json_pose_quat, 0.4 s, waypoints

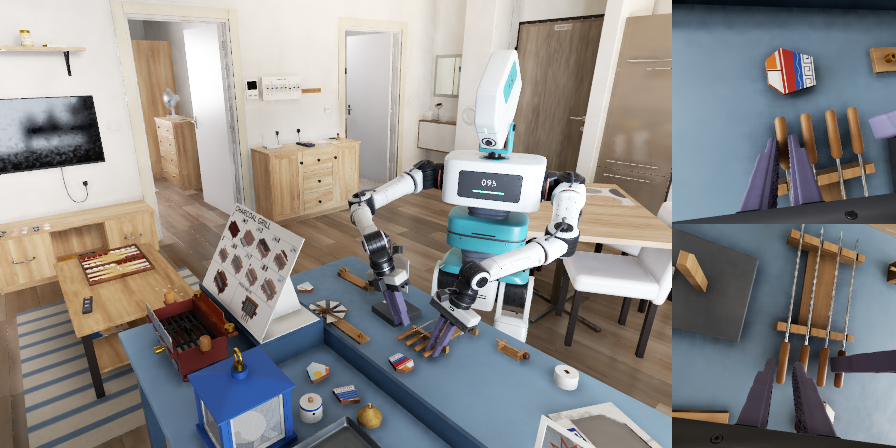R 555 -165 69, -7 32 -94, 44 86 26, 22. L 597 -57 24, 10 -33 -94, -44 -86 26, 13. Base. Camera 1632 138 780, -85 -41 -34, -43 90 -1
{"right": {"position": [0.555, -0.165, 0.069], "rotation": [0.069, -0.218, -0.961, -0.153], "gripper": 0.022}, "left": {"position": [0.597, -0.057, 0.024], "rotation": [0.155, 0.960, -0.217, 0.087], "gripper": 0.013}, "base": [0.000, 0.000, 0.000]}

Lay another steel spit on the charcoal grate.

{"right": {"position": [0.551, -0.149, 0.025], "rotation": [0.070, -0.223, -0.961, -0.150]}, "left": {"position": [0.597, -0.057, 0.025], "rotation": [0.151, 0.960, -0.219, 0.089], "gripper": 0.000}}
